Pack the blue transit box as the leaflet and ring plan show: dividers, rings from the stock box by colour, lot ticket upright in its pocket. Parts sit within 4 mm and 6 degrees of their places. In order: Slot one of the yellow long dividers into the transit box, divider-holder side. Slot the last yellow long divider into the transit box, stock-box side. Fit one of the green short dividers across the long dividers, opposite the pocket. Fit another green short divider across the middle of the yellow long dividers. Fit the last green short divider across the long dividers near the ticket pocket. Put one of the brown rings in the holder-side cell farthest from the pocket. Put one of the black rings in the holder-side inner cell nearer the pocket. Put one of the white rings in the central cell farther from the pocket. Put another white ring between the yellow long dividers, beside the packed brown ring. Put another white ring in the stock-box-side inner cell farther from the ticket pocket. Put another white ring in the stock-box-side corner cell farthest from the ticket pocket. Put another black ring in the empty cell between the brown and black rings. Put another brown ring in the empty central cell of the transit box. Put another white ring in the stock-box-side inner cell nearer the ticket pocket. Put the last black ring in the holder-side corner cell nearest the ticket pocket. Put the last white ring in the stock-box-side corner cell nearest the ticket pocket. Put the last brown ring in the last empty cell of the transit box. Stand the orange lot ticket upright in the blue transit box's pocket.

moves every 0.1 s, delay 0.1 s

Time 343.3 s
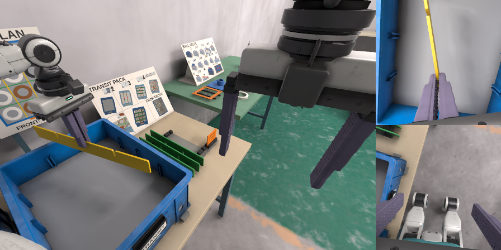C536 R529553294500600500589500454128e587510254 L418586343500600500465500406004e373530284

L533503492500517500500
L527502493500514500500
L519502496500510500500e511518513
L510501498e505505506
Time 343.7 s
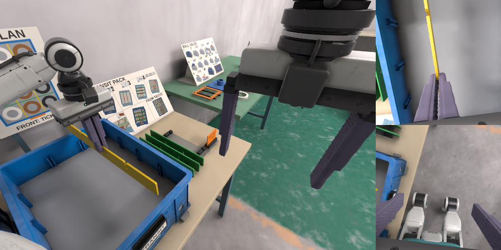C536 R529553294500600500589500454128e587510254 L433588340499600501441500419004e379546294

L503500499
hold
hold
L500509499499500499500
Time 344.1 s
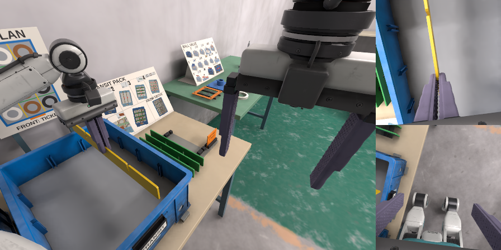C536 R529553294500600500589500454128e587510254 L435588339500600501439500420004e380547295

L500519499
L500523499
L500523500
L500524500
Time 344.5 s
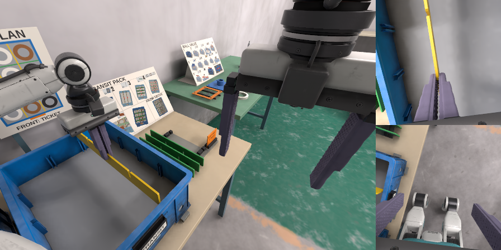C536 R529553294500600500589500454128e588510254 L434595339500600499439500420004e378546293

L500524500
L500524500
L500523500
L500522500
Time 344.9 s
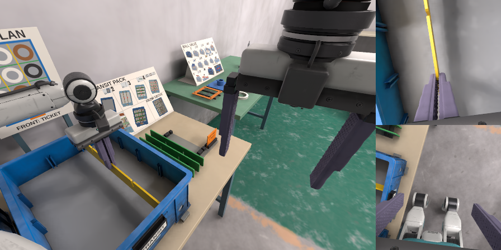C536 R529553294500600500589500454128e587510254 L435607339500600499439500420004e377544291

L500519501
L500511500
hold
hold
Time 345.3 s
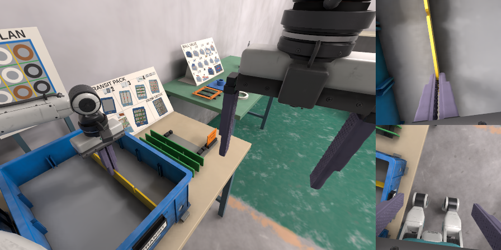C536 R529553294500600500589500454128e587510254 L434613339500600500439500420004e377545291

L500501500500500500536
hold
hold
L500500500
hold
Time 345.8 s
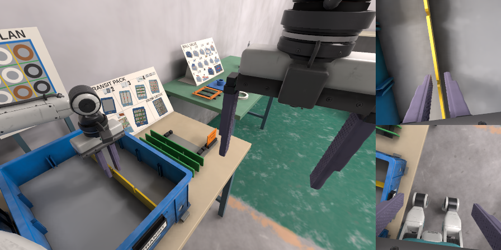C536 R529553294500600500589500454128e587510254 L434614339500600500439500420034e377545291

hold
L500498500
L499488500
L497476501500498499500
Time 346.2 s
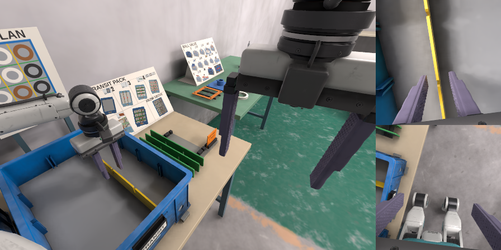C536 R529553294500600500589500454128e587510254 L434613339500600500439500420040e377544291

L489467501500492498500
L480463502500487496500
L472465502500484495500e490446471
L466470503500482495500
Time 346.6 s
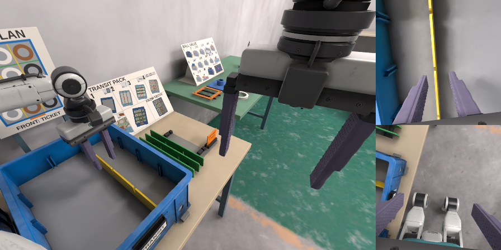C536 R529553294500600500589500454128e587510254 L430600339503600501448502414040e374532286

L461476504501482494500
L458483504501482494500
L454490503501482495500
L450496504502482496500
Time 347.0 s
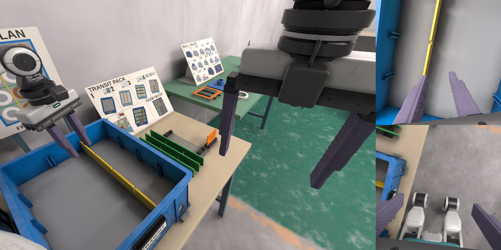C536 R529553294500600500589500454128e587510254 L413589341511599504474507404040e372515272

L448499504503481496500
L447500504503481496500
L447500504503482496500
L448501505503482497500
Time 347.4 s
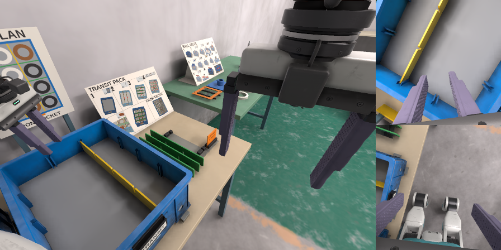C536 R529553294500600500589500454128e587510254 L391588342517598512503512401040e370511261

L448501505503481497500
L447501504503481497500
L449504504504482498500
L452510504504481498500
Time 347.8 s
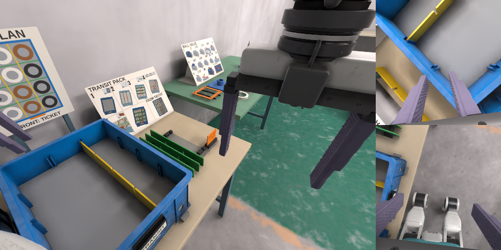C536 R529553294500600500589500454128e587510254 L367588344518596522532515406040e369512257

L455518504505481498500e497508500
L458526504505481499500e497509502
L461532504505481499500e497512503
L464536504505482499500
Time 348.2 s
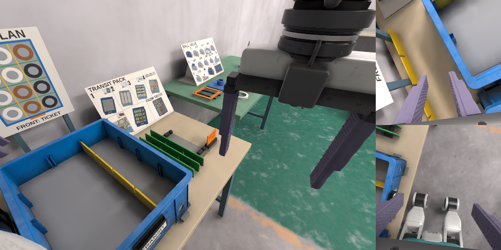C536 R529553294500600500589500454128e587510254 L347596346513594533557520420040e368517257

L466536504504483500500
L470534507504486500500
L475534515502491500500
L480534522
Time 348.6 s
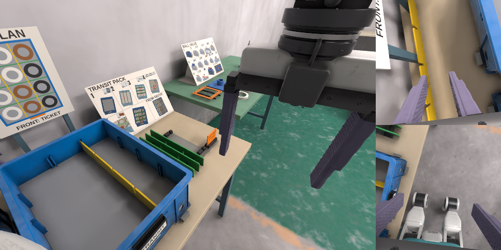C536 R529553294500600500589500454128e587509254 L332611348506591541575523438040e366525260

L486528521
L490519516
L495509509
hold
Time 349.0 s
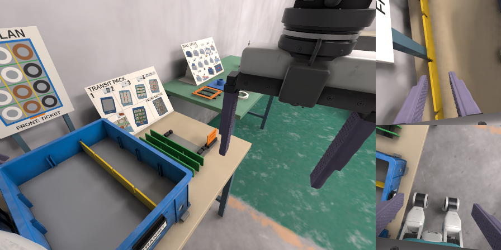C536 R529553294500600500589500454128e587509254 L325623356505591542577523441040e369536275

hold
hold
L500506503501500501500
L501513506
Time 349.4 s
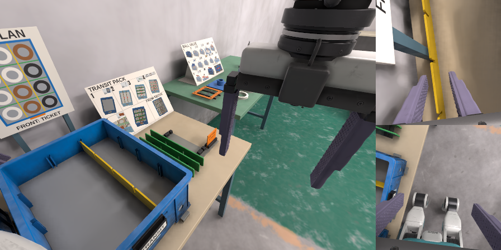C536 R529553294500600500589500454128e587509254 L325624357505591542577523441040e369537276

L501516508
L501516508
L501516506
L500513506
